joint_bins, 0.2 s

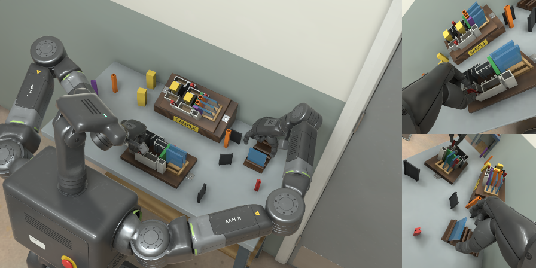R joints 108 49 -94 65 130 -84 -74, 565 -287 99, 0 0 -100, 0 100 0, 53, tips 15 0 124, 15 93 125, 6 44 74, -10 40 66, -21 39 60. L joints 116 23 -97 139 64 -99 119, 369 45 80, 8 0 -100, -99 -7 -8, 0, tips 16 -37 124, 17 -56 125, 7 -45 63, -10 -43 55, -22 -42 51. Torso joints 185. Base. Camera -345 -509 1277, 57 27 -78, 50 -86 7

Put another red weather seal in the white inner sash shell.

128 128 128 128 128 128 128 141 128 128 128 128 128 128 128 128 128 128 128 128 128 128 128 125 128 124 129 123 128 130 0 128 128 128 128 128 128 128 128 128 128 128 128 128 128 128 128 128 128 128
